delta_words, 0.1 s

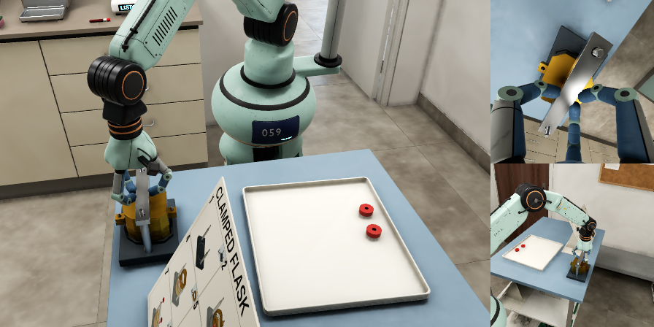R -222 583 684, 0 100 -3, -99 -1 -16, 23, tips 0 -27 133, 14 10 131, -9 10 131. Base. Camera 693, -1 59 81, 100 1 0

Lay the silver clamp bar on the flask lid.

R down 3 tipaway 0 close 15t500514491i501491498m500488496 B500500500
